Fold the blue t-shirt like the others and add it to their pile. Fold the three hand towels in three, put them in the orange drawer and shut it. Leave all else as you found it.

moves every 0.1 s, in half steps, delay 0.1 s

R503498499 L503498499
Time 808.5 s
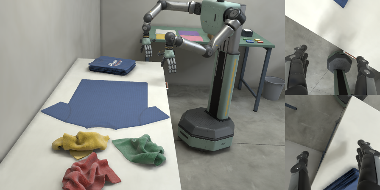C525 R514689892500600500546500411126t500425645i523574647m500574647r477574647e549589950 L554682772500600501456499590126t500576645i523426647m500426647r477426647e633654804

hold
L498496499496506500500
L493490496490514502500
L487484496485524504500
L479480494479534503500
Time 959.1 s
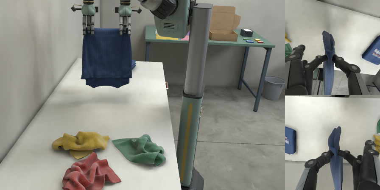C525 R477595683499600504511504401003t500496643i523589640m500517645r477578645e489498750 L426596677500600504489496599003t500505644i523422645m500484645r477422645e452504607

R485498529506484500500 L492496500505484503500
R484498532506482500500 L490496501507482502500
R481496535507480502500 L490496501507480502500
R479498537507480502500 L487498499507478502500m500538478
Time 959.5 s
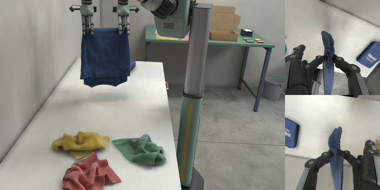C525 R473595689498600507524508403003t500496643i523589640m500517645r477578645e490497751 L423596677498600508477492597003t500505644i523422645m500484645r477422645e451505604

R477498538507478502500 L488498501507478502500
R476498540507478504500 L490498501507478502500
R473496539507478504500 L490496501507478504500
R473496539507478504500 L490496503507478504500
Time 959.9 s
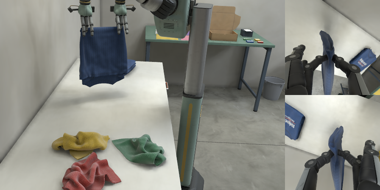C525 R467595698495599512539513409003t500496643i523589640m500517645r477578645e492495754 L419595677495599512461487591003t500505644i523422645m500485645r477422645e451508601

R473496539507478504500e510490507 L490496503507478504500
R471498539507476504500e510490507 L492496502507476504500
R471498537507476504500 L493496504507476504500
R471498537507478504500 L495498504505478505500
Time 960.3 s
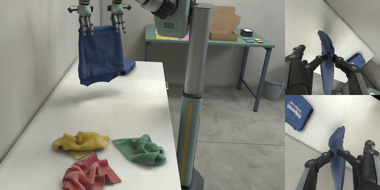C525 R459595707489598516555520419003t500496643i523589640m500516645r477578645e495493756 L416595678489598517445480581003t500505644i523422645m500485645r477422645e451510597

R469498538506478507500 L495498504505478505500
R469498538506478507500 L495498505505478505500
R469496538506478507500t500522486 L496498507506476507500
R468496536506476507500 L496496507506476507500
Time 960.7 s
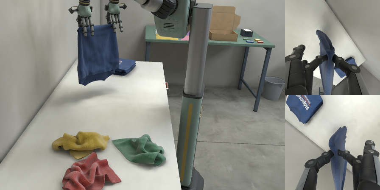C525 R451594715483597518567525430003t500496643i523589640m500516645r477578645e497493760 L414595679482597518433474570003t500505644i523422645m500485645r477422645e450511596

R468496534506476507500 L498496507506478507500
R468498534506478507500 L498496507506478507500e500496506
R468498534506478507500 L498498507506478507500
R466498534504478507500e509502518 L498496509504476507500
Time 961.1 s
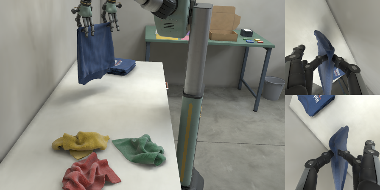C525 R444594721476595519576530442002t500496643i523589640m500516645r477578645e498493763 L413595680476595519424469558003t500505644i523422645m500485645r477422645e450511596

R465498532504478507500e509502518 L499498511504478505500
R467496530504478507500 L499496511504480505500
R468498528504480507500 L501496510504480507500
R473498524502482506500 L503498510502482508500
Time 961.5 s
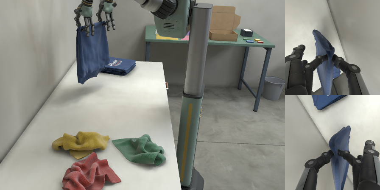C525 R436594728469593517583536456002t500496643i523589640m500516645r477578645e500493767 L412595683469593517418464544003t500505644i523422645m500485645r477422645e450510599

R475498522502484506500 L500498508502482506500
R476498519502484506500 L500496508504484505500
R480498518504486505500 L502496508503486503500
R483496513502488506500 L502498506501488504500
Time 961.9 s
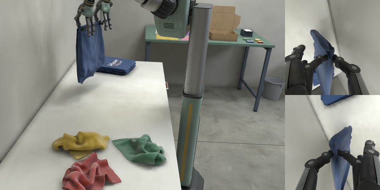C525 R430594732463592514586539467002t500496643i523589640m500516645r477578645e501495771 L412595684463592515414460533003t500505644i523422645m500485645r477422645e449510603

R484496511501490504500 L502498506501490504500
R489498511501492504500 L504498505501492504500
R492498508501494504500 L503498503501492502500
R493498506501494502500 L503498503501494502500
